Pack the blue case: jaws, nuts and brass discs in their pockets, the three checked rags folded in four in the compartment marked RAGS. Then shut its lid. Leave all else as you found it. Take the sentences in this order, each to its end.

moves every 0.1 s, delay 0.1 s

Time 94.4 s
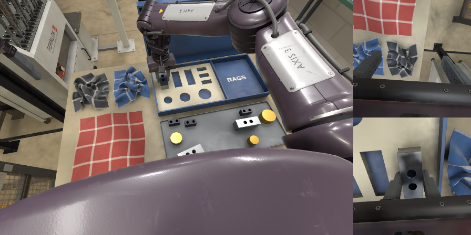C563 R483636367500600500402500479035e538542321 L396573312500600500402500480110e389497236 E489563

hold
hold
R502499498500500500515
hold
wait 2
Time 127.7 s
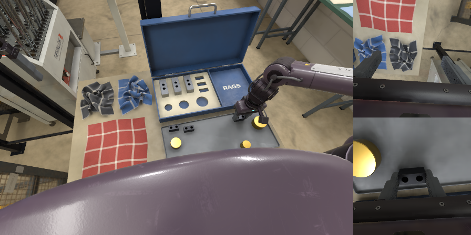C563 R574656327499600499402499481046e621551281 L396574312500600500402500480110e388497237 E489563

R499481499
R498473500
R494469507
R487471517e491491518 Le502500503
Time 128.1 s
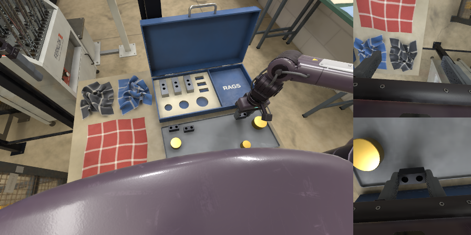C563 R573647327499600500402499481046e622549280 L396574312500600500402500480110e388497237 E489563

R479481527
R475491535500500499500
R473497537
R473498537
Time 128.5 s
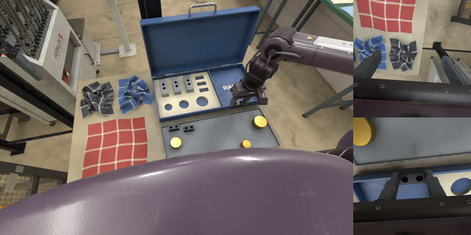C563 R564640340500600499402500481046e612546295 L396574312500600500402500480110e389497237 E489563

R473498536501499500500e467495535
R473499536
R473498537
R473498537
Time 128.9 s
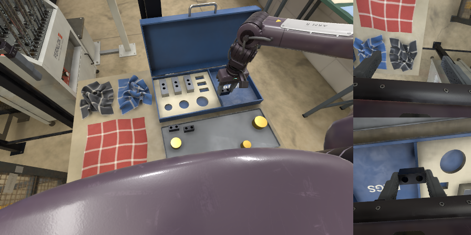C563 R552639357500600500402500480046e598544309 L396573312500600500402500480110e389497236 E489563

R473499537
R473499536
R474499536501499500500
R475499535
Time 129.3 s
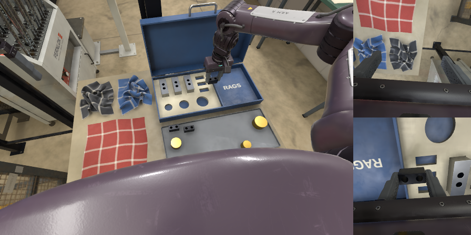C563 R540639374500600499402500480046e579546319 L396573312500600500402500480110e389497236 E489563

R478503530
R483509523
R491515513
R498517504
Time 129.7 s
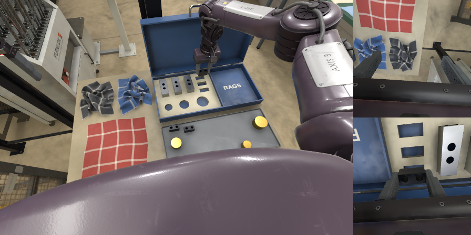C563 R531642386500600500402500479046e561551323 L396573311500600500402500480110e389497236 E489563

R502513499
R502508498
hold
hold
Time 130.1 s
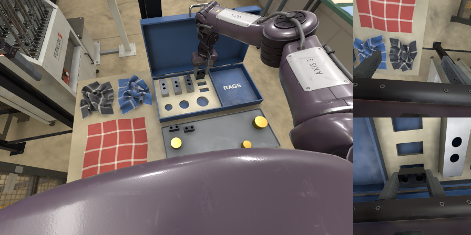C563 R530648387500600500402500479046e560554323 L396573311500600500402500480110e389497236 E489563

hold
hold
hold
R502499497
Re496498500
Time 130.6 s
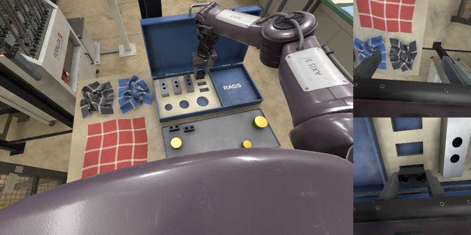C563 R531648387500600500402500479046e560553323 L396573311500600500402500480110e389497236 E489563

R502499497
R501498498
hold
hold
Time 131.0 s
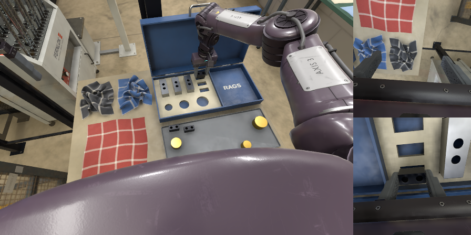C563 R531648387500600500402500480046e560552323 L396573311500600500402500480110e389497236 E489563

hold
R501500498
R500501498
R500501498
R501502498
R501503498
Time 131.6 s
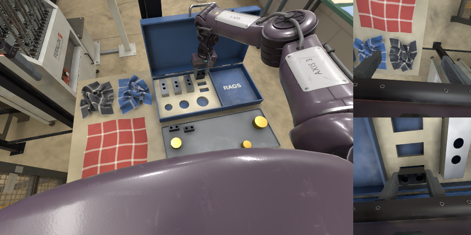C563 R531649387500600500402500480046e560553323 L396573311500600500402500480110e389497236 E489563

R501504498
R501504498
R501504498
R501503498
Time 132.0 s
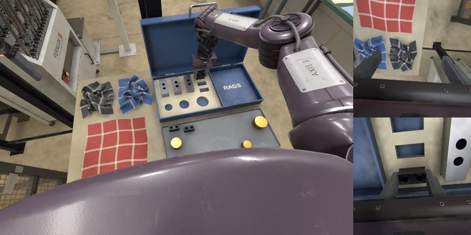C563 R531651387500600500402500479046e559555323 L396573311500600500402500480110e389497236 E489563

R501503498
R501502498
R501502498
R501502498
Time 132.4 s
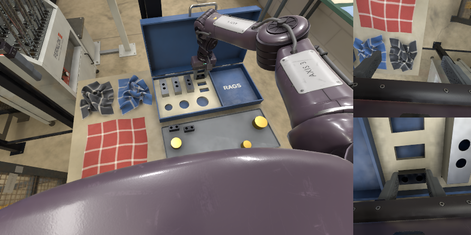C563 R531653387500600500402500479046e558556323 L396573311500600500402500480110e389497236 E489563

hold
hold
hold
R501502498500500500514
R501502498500500499511
